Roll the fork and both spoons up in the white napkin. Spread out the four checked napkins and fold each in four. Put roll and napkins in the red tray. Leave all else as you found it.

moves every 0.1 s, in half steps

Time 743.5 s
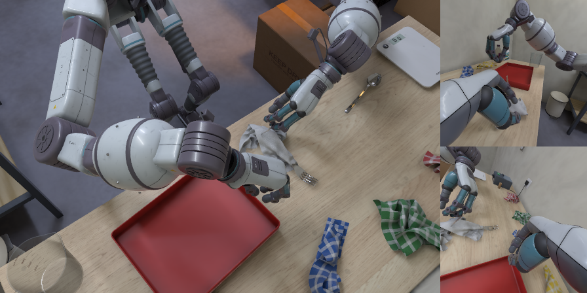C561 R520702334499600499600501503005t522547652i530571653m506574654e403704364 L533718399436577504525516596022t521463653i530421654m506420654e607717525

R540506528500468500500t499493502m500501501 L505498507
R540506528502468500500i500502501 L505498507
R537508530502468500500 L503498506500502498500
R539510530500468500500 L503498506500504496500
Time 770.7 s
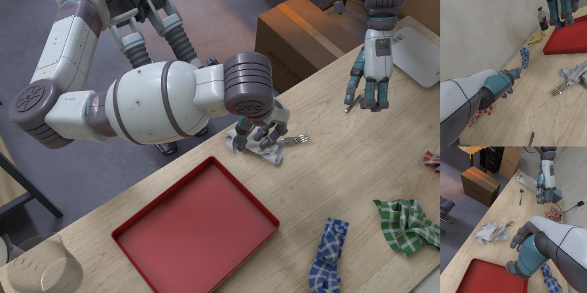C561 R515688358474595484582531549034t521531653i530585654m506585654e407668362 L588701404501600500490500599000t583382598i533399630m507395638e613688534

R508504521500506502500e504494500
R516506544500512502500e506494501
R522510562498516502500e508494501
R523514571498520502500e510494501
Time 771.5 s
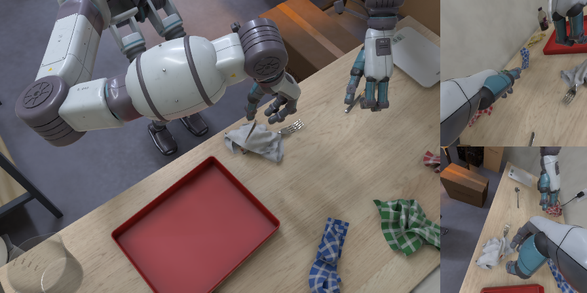C561 R522694381467594489589535529034t521531653i530585654m506585654e412666362 L588702405501600500490500599000t583382598i533399630m507395638e613688534

R502528526e498514498 L500502500
R497526512e490510499 Le500492504
R488538503502502500500
R486538497
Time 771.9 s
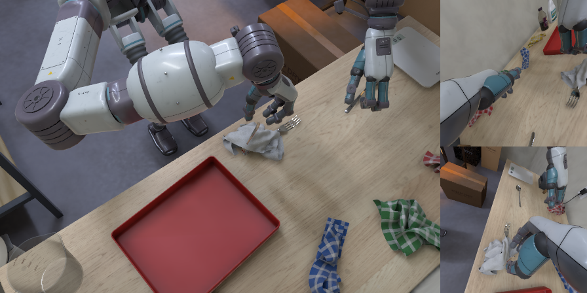C561 R521701384467594490590534527034t521531653i530585654m506585654e410669362 L588701405501600500490500599000t583382598i533399630m507395638e613688534

R485540493
R489530493
R492518495
hold
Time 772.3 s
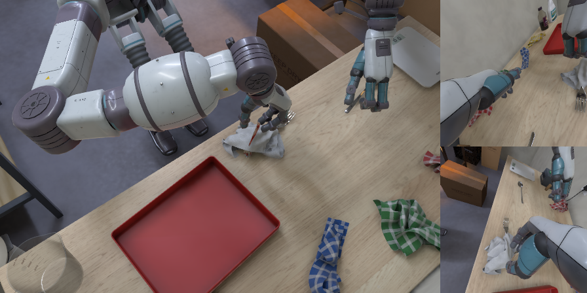C561 R519706382467594491590534527034t521531653i530585654m506585654e407673362 L588701404501600500490500599000t583382598i533399630m507395638e613688534

hold
hold
hold
Rt500501500i500498500m500498500
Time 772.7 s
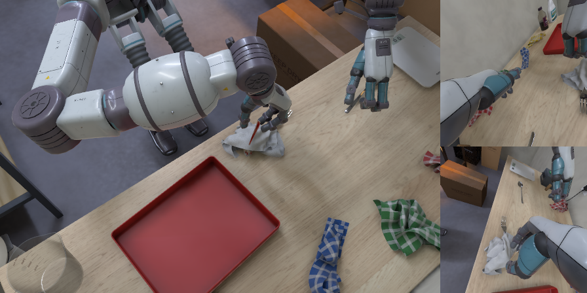C561 R519706383467594491590534527034t521531653i530585654m506585654e407673362 L588701405501600500490500599000t583382598i533399630m507395638e613688534

Rt500504500i500495500m500495500
hold
Rt500504500i500495500m500501500
Rt500503500i500495500m500502500
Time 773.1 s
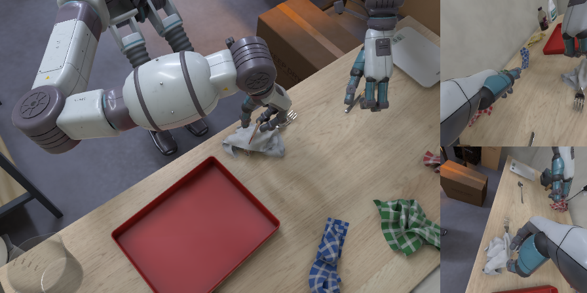C561 R519706383467594491590534527025t522535653i530579655m506583654e407673362 L588701405501600500490500599000t583382598i533399630m507395638e613688534

Rt500503500i500495500m500502500
Rt500503500i500495500
Rt500503500i500495500
Rt500503500i500495500
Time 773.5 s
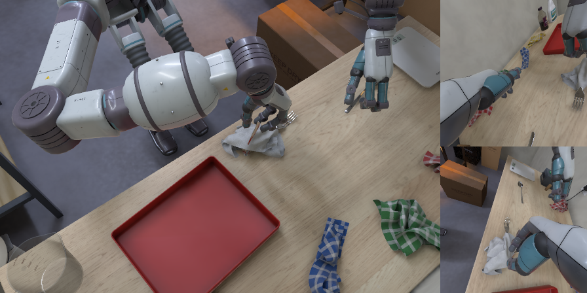C561 R519706383467594491590534527019t522539653i530573655m506583654e407673362 L588701405501600500490500599000t583382598i533399630m507395638e613688534

Rt500503500i500495500
Rt500503500i500495500
Rt499503500i500494500
Rt499503500
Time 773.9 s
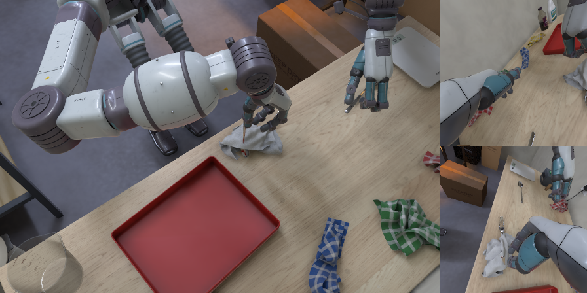C561 R519706383467594491590534527012t521542653i530566655m506583654e407673362 L588701405501600500490500599000t583382598i533399630m507395638e613688534

Rt500503500
Rt500503500
Rt500503500
Rt500503500
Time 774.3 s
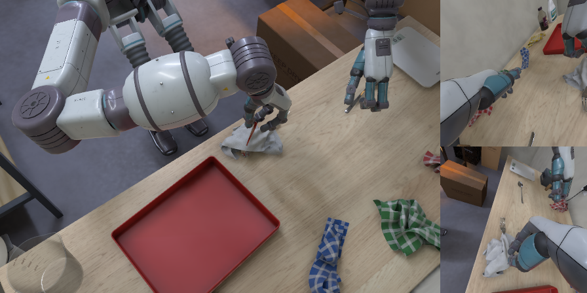C561 R519706383467594491590534527008t521546653i530565655m506583654e407673362 L588701405501600500490500599000t583382598i533399630m507395638e613688534

Rt500502499i500497499m500498500
Rt501513496i499490496m500494499
Rt500501500i500500499m500497500
Rt500501501i500501500m500496500
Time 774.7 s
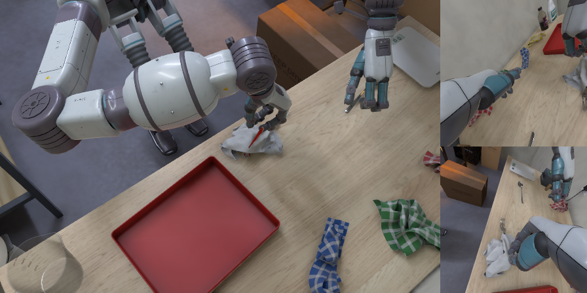C561 R519706383467594491590534527002t521549652i529563654m506579654e407673362 L588701405501600500490500599000t583382598i533399630m507395638e613688534

Rt500501501m500496501
Rt501503500
Ri500499500m500495500
Rm500494500
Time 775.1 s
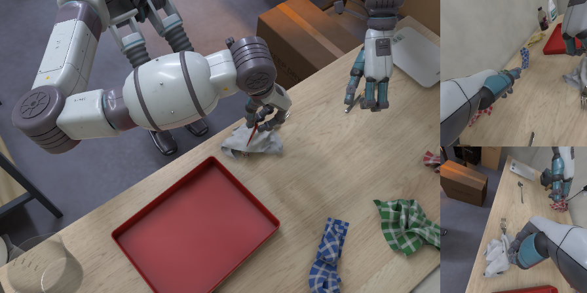C561 R519706383467594491590534527000t521550653i530565655m506574655e407673362 L588701405501600500490500599000t583382598i533399630m507395638e613688534

Rm500494500
Rt501505499i500496499m500498499
Rt502517494i499488495m500496497
Rt504529487i499480491m501492495
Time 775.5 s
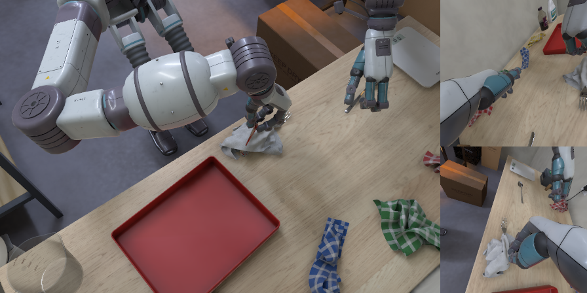C561 R519706383467594491590534527000t521551653i529564654m506572654e407673362 L588701405501600500490500599000t583382598i533399630m507395638e613688534

Rt503524490i499484493m501493497
Rt503516494i500488495m500495498
Rt503513496i501490496m500497499
Rt504514495i501489496m500499500
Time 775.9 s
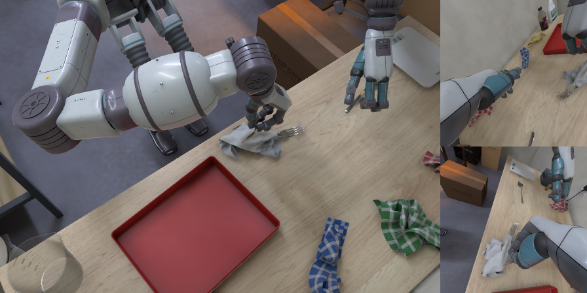C561 R519706383467594491590534527000t520553652i529565655m506567653e407673362 L588701405501600500490500599000t583382598i533399630m507395638e613688534

Rt504518493i500486494m500498499
Rt504521491i499484493m500497498
Rt504524490i499482492m500496498
Rt505526488i499480491m500496498
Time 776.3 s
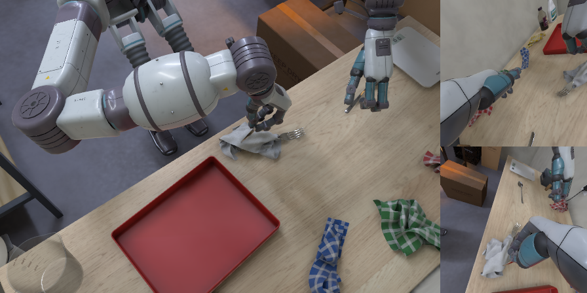C561 R519706383467594491590534527000t520554652i530564655m506566651e407673362 L588701405501600500490500599000t583382598i533399630m507395638e613688534

Rt506529486i498478489m500495498
Ri496480490
Rt506525488
Rt507525488
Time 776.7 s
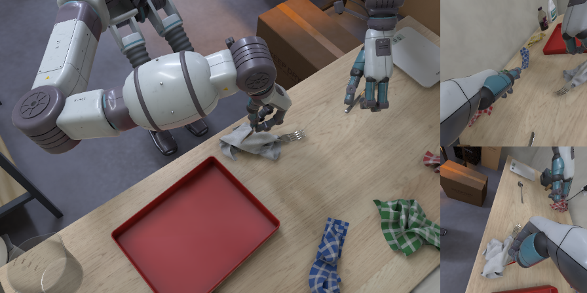C561 R519706383467594491590534527000t517558650i529563654m505566652e407673362 L588701405501600500490500599000t583382598i533399630m507395638e613688534

Ri500479490
Ri500479490
hold
Rt507518492i500484493m501497499
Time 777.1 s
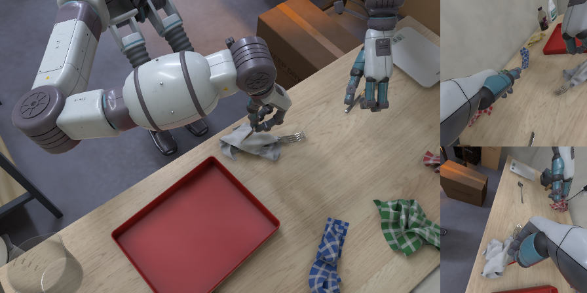C561 R519706383467594491590534527000t518558650i531563654m505567652e407673362 L588701405501600500490500599000t583382598i533399630m507395638e613688534

Rt505511495i499489495m501500500
Rt503504498i500494498m500502501
Rt502496500i500499500m499504502
Rt502494501i500501501m499505502
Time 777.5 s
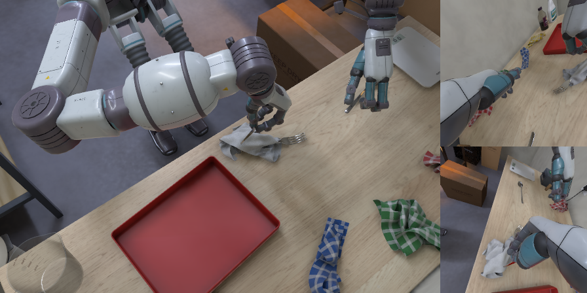C561 R519706383467594491590534527000t518555650i531563655m505570654e407673362 L588701405501600500490500599000t583382598i533399630m507395638e613688534

hold
Rm500501500
hold
Rt502506498i500496498m501497499
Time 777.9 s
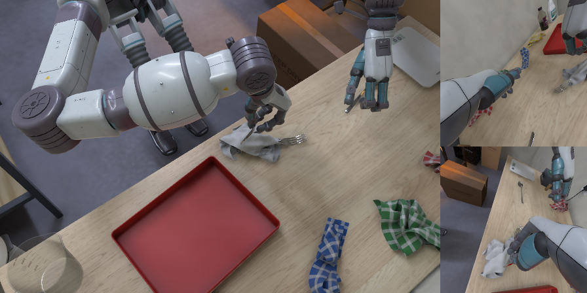C561 R519706383467594491590534527000t519552651i532564655m505572654e407673362 L588701405501600500490500599000t583382598i533399630m507395638e613688534

Rt503518492i499487494m501493497
Rt503520492i499487494m501493497
Rt503513495i499490496m500496499
Rt502503498i499498498m500501500
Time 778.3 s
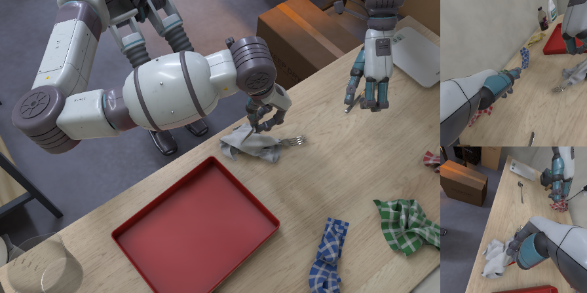C561 R519706383467594491590534527000t518558649i534561654m505568653e407673362 L588701405501600500490500599000t583382598i533399630m507395638e613688534

R496498500t501487502i499510502m500507501
R494498497t500477503i499522504m500511502
R492496497t500478503i500517502
R492498497t500487502i500510500
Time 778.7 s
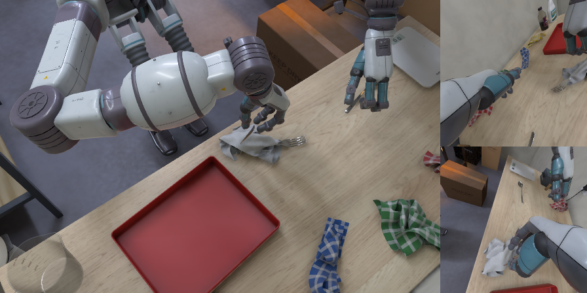C561 R518706382467594491590534527019t519539652i533579657m505578655e406673362 L588701405501600500490500599000t583382598i533399630m507395638e613688534

R492500497t501496501i499502499m500501500
R495502493i498501500
R497504488t501501500i498500499
R500506484t501501500i499499499
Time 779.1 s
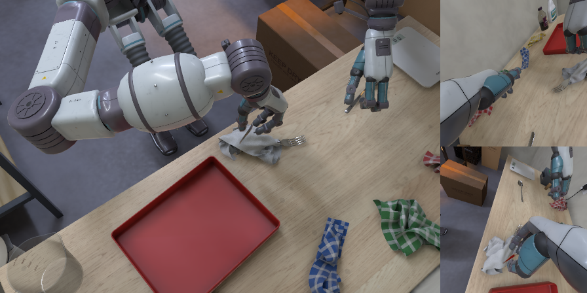C561 R517706380467594491590534527024t520535652i531580655m505579655e405673362 L588701405501600500490500599000t583382598i533399630m507395638e613688534

R502508484
R501506490t501501501
Rt501501501i499499500
R500500500
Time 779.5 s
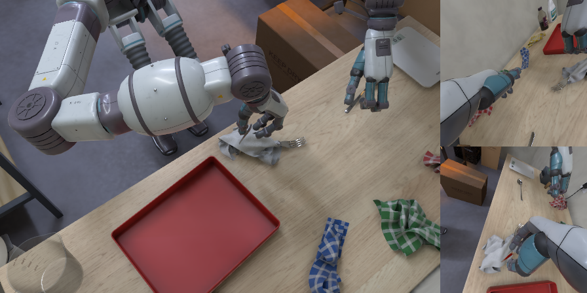C561 R517707379467594491590534527023t520536653i531580655m505579655e404674362 L588701405501600500490500599000t583382598i533399630m507395638e613688534

Rt501501500
hold
Rt501502500i500498500m500498500
Rt500505500i500495500m500494500
